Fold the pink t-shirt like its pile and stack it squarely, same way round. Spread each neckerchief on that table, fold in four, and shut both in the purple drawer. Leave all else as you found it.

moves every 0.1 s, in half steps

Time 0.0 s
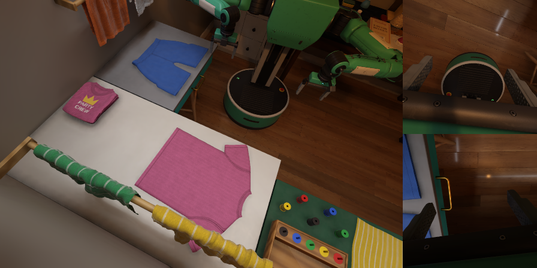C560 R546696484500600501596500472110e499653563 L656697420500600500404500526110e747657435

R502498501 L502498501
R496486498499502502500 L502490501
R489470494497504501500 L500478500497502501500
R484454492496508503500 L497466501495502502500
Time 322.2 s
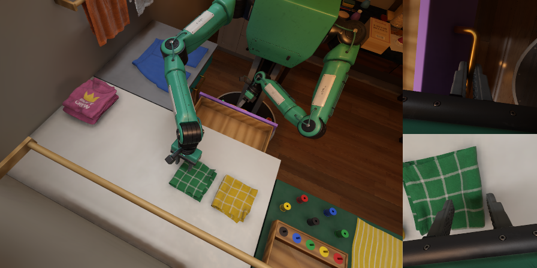C560 R499711326493598484414502551050e487650427 L574746429450577461533559574010e642690370

L510498524
L512498524
L510498524
L510498524
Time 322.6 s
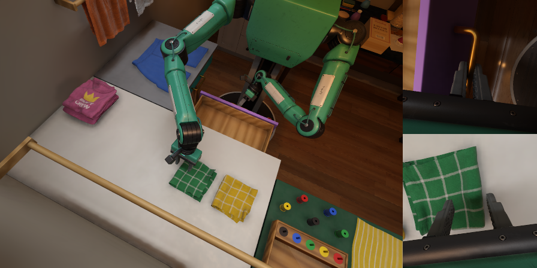C560 R499711326493598484414502551050e487650427 L575746432450577461533559574010e641691371

L510498524e494502503
L510498524
L510498524
L510498524
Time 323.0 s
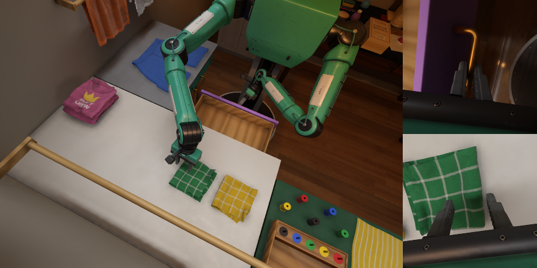C560 R499711326493598484414502551050e487650427 L576746434450577461533559574010e640693372

L510498524
L509498521
L508498518
hold
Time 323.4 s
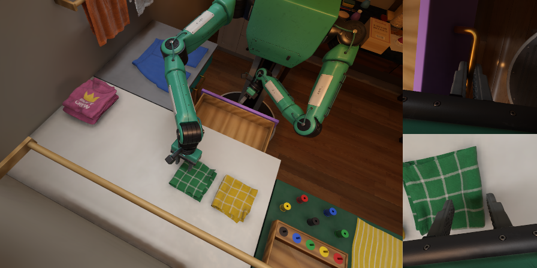C560 R499711326493598484414502551050e487650427 L577746436450577461533559574010e640694373

hold
hold
L502498501500500500500
hold
hold
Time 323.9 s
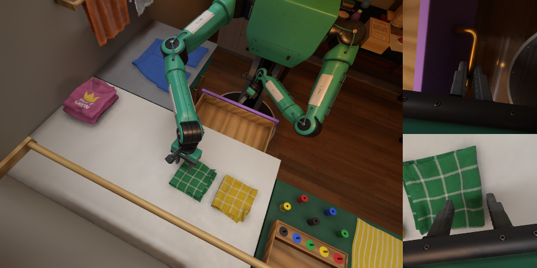C560 R499711327493598484414502551050e487650427 L577746436450577461533559574010e640694373

hold
hold
L502500501
hold
hold
L502498501
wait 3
L502498501500500500514
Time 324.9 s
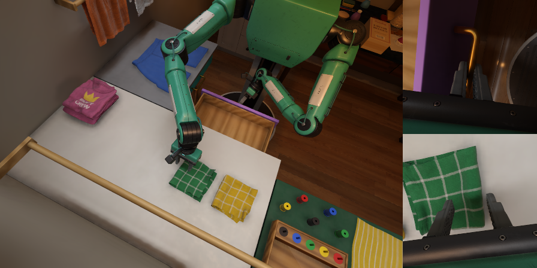C560 R499711327493598484414502551050e487650427 L577746436450577461533559574010e640694373

hold
hold
hold
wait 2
L504498509509502496500
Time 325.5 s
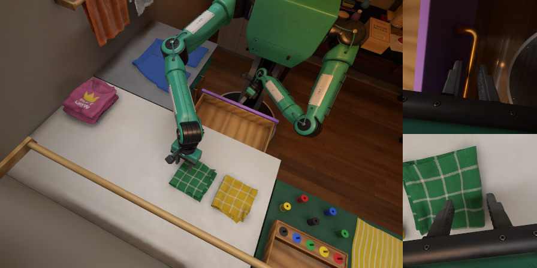C560 R499711327493598484414502551050e487650427 L577746436450577461533559574024e640694373

L508496515517504493500
L507494513518502492500
L505494507518502492500
L506492506518502492500
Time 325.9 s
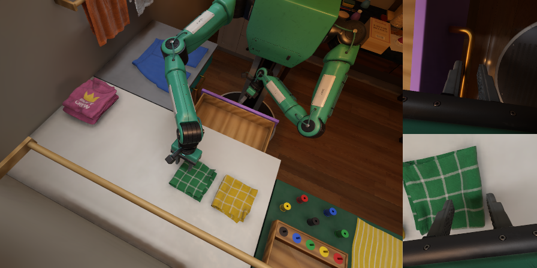C560 R499711327493598484414502551050e487650427 L578745438454584472538547580024e644692371

L507490504518500492500
L505490503518500492500e515480481
L505490503519500490500
L505488503521500491500
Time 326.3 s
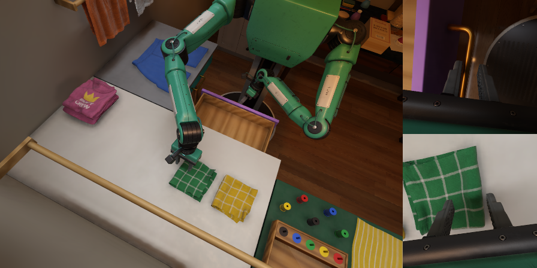C560 R499711327493598484414502551050e487650427 L579743438460591485541532585024e647689368

L505486503520502492500
L506486501521502491500
L506484501521500491500
L507482499519500490500
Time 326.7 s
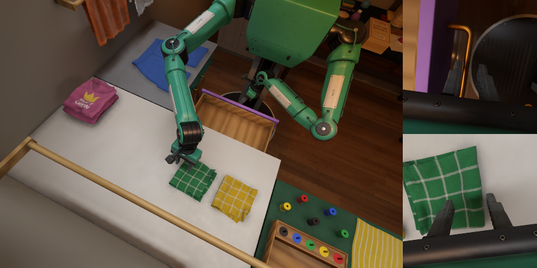C560 R499711327493598484414502551050e487650427 L580740439466594500543515589024e652685364

L509480500517500489500
L510478498517498489500
L508476498516498486500
L509472496515498485500
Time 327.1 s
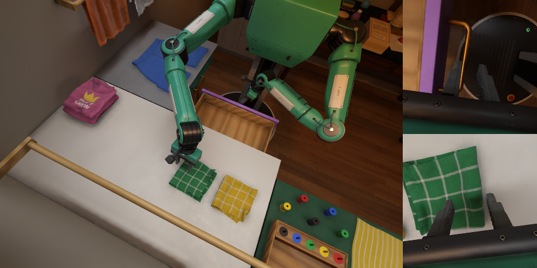C560 R499711327493598484414502551050e487650427 L582736438475596512543500590024e654681361

L512466495514494482500
L512462495514492482500e500470484
L511460492510492485500
L512462490508490489500
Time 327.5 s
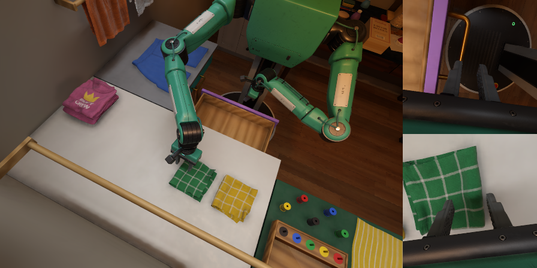C560 R499711327493598484414502551050e487650427 L584728437486597521537486592024e654675358

L511466488505486491500
L507468479499484493500
L503470472495484493500
L501480480496490495500
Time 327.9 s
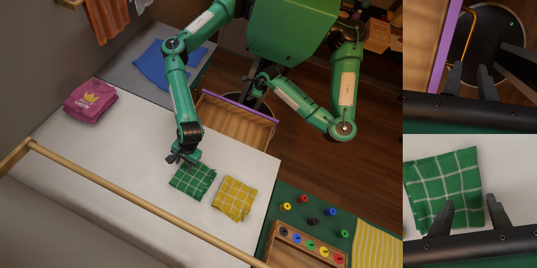C560 R499711327493598484414502551050e487650427 L586721432489597520526483595024e656671355

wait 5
L501500503
hold
hold
hold
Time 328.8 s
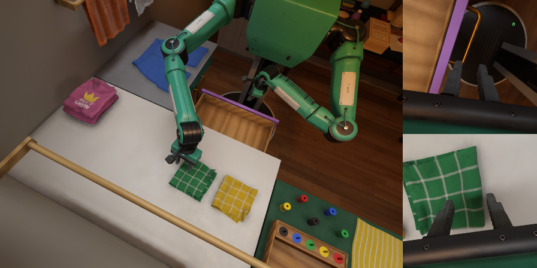C560 R499711327493598484414502551050e487650427 L586720431490598519524483596024e656670355

L495486470493488496521
L487474439487478491500
L484470428485476490500
L484472428485476490500
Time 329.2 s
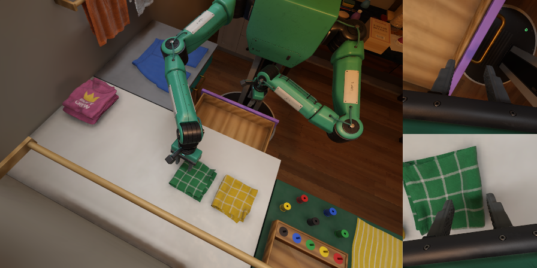C560 R499711327493598484414502551050e487650427 L583716420493599511511490599045e655665353

L484474428488476489500
L482476427487474491500
L480482426489474492500
L480484426492476494500
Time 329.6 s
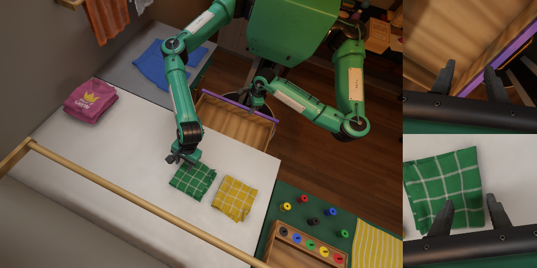C560 R499711327493598484414502551050e487650427 L579710402500600501489499599045e655658351

L478488422492476498500e511476492
L476490422493474501500e513480493
L474490418495474502500e509484496
L470490412494472503500e506486497
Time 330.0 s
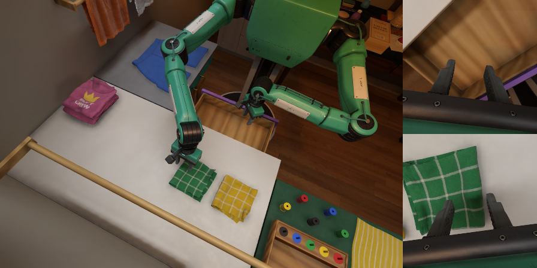C560 R499711327493598484414502551050e487650427 L573708384500600497470503595045e658653349

L468492406492470502500e502488496
L468492403491470504500e496490498
L465492404491470504500e494492499
L466494407491472504500e487490500
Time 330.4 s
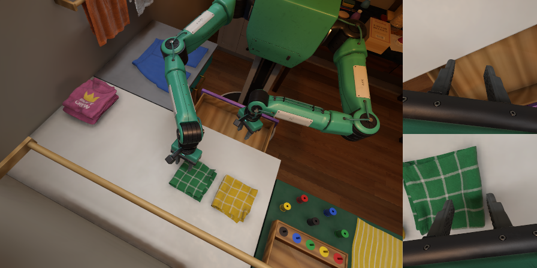C560 R499711326493598484414502551050e487650427 L566707363499600491449507586045e657651349

L467496410493474505500
L466494411492474507500
L467496417493476505500
L468496424495478504500
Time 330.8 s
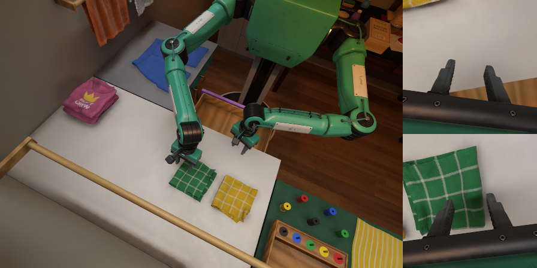C560 R499711326493598484414502551050e487650427 L560706345498599487435509575045e653650349

L468498428495480504500
L470500434495480504500e468494505
L472500438495482504500
L473502440496484503500
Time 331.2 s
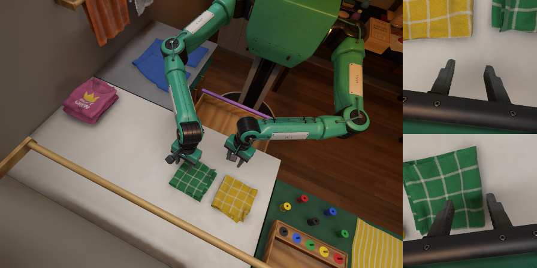C560 R499711327493598484414502551050e487650427 L553707330498599484424509564045e646649350

L473506445498484504500
L475508446498484504500
L477508449496486503500
L476508451496488503500
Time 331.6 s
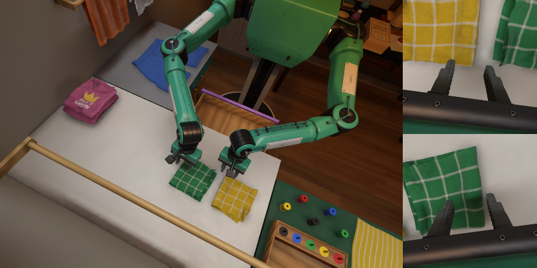C560 R499711326493598484414502551050e487650427 L547709317498598483417508555045e638649352

L477508454498488504500
L481508456498488504500
L481510458496488503500
L484510462497490501500
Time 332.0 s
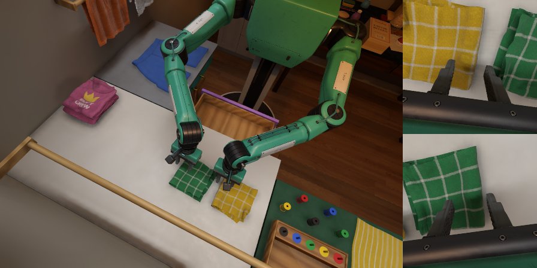C560 R499711327493598484414502551050e487650427 L542712306498598481411507546045e628650356

L491504479499494502500
L497498494499498502500
hold
hold
hold
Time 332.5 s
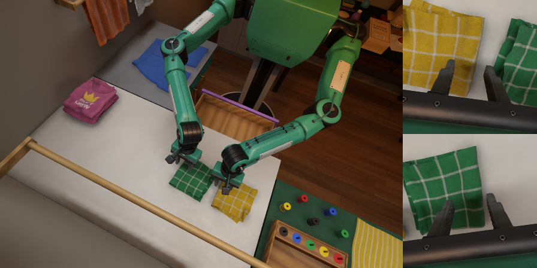C560 R499711327493598484414502551050e487650427 L541712304498598481411507544045e624650358

hold
L503496504
L504496505
hold
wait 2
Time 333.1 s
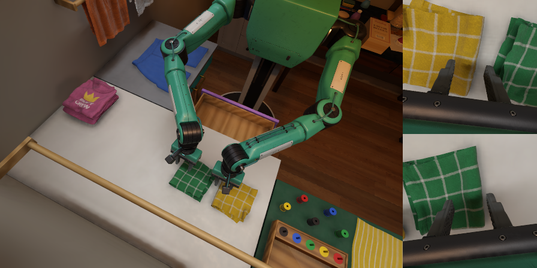C560 R499711327493598484414502551050e487650427 L541712304498598481411507545045e625650358

R499508502498502499496 L502506501500500500491
R495518502497504496500 L501514503e485504508
R490524502497504494496 L500518504e485504508
R493526501497504494500 L500518504
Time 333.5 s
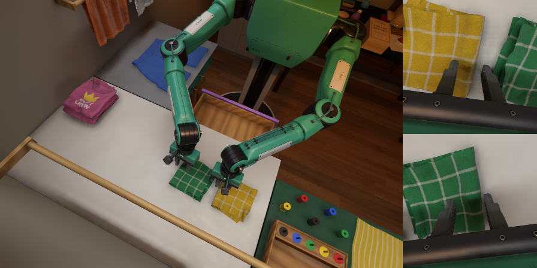C560 R498714326494598483415504552042e486652428 L541714304498598481411507545036e624650358

R497526501497502496496 L501520503
R500524500 L504522502
R502522501 L504520502500498500500
R504520502 L504518502
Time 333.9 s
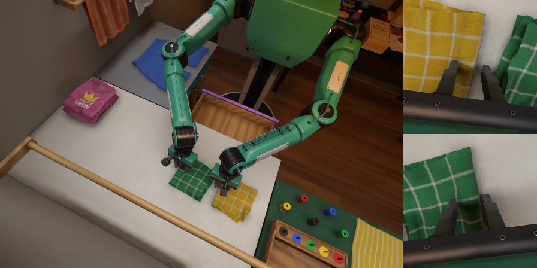C560 R497721326496598481416507553038e487655429 L541720304498598481411507544036e623653359

R504516502 L504512500
R502512501 L504510500
R502504501500500500497
hold
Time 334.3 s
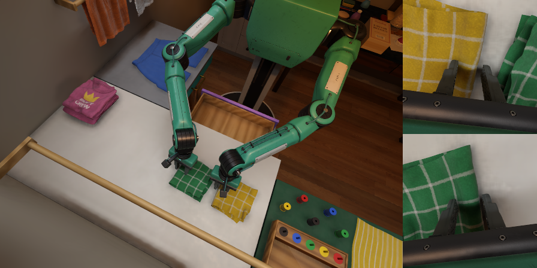C560 R497724326496598481416507553035e488656428 L541722304498598481410507544036e622654360

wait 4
R504498502
hold
hold
hold
R504498502 L504500502
R504500502
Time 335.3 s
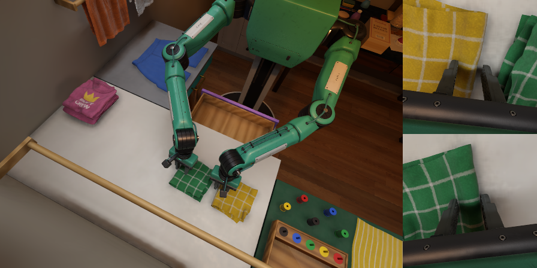C560 R498724326497598481416507553035e488656428 L541723304498598481410507544036e622654360

R502502501 L504502502
R500502500 L502502501
R502500501
hold
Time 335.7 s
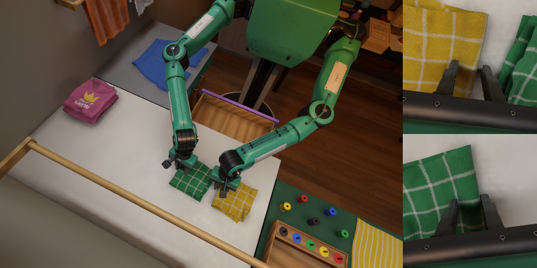C560 R498725326497598481416507553035e488657428 L541723304499598481410507544036e622654360

L503498504
hold
L504498502
R502498501
R502500501 L502500501
R502502501 L502502501
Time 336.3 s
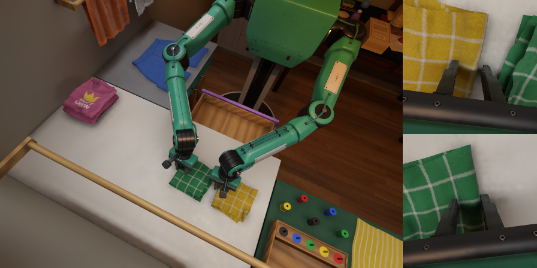C560 R498725326496598481416507553035e488657428 L541724304499598481410507544036e622655360

R502502501 L504502502
R502502501 L504502502
R503502499
R502502501 L504504502
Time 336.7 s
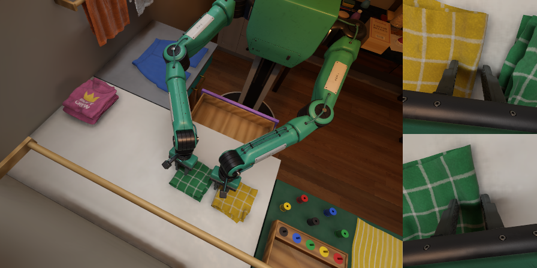C560 R498725326496598481416507553035e489657428 L541724304498598481410507544036e622655360

hold
hold
R503502499500500500496 L504504502500500500489
R506502497 L507502499
R508502498 L510502498
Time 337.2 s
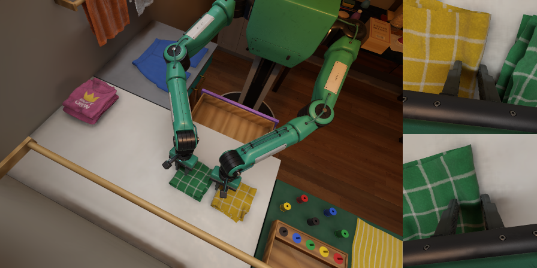C560 R498725326496598482416506553036e489657427 L541724304498598481410506544025e622655360

hold
R506502497498500499500
R505502498498500499496
hold
